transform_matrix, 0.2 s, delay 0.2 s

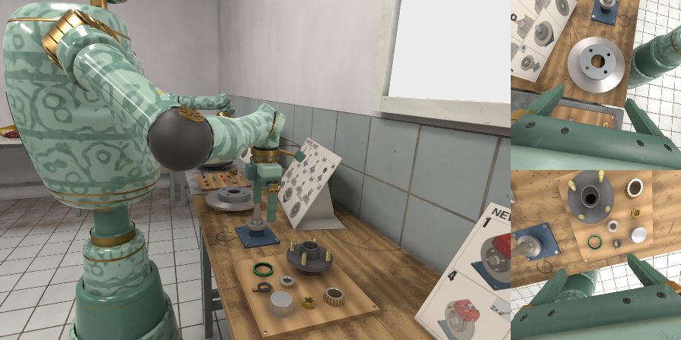R 403 -255 187, 0 0 -100, 0 -100 0, 110. L 428 389 216, 1 -48 -88, -100 -1 -1, 110. Base. Camera 190 -911 479, 27 92 -27, 96 -27 2
right matrix: 1.000 -0.002 0.000 0.403 -0.002 -1.000 -0.003 -0.255 0.000 0.003 -1.000 0.187; gripper: 0.110
left matrix: 0.009 -1.000 0.012 0.428 -0.877 -0.014 -0.480 0.389 0.480 -0.007 -0.877 0.216; gripper: 0.110
base: 0.000 0.000 0.000

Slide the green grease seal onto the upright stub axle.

right matrix: 1.000 -0.002 0.000 0.403 -0.002 -1.000 -0.003 -0.255 0.000 0.003 -1.000 0.149
left matrix: 0.009 -1.000 0.013 0.428 -0.877 -0.014 -0.481 0.388 0.481 -0.008 -0.877 0.178
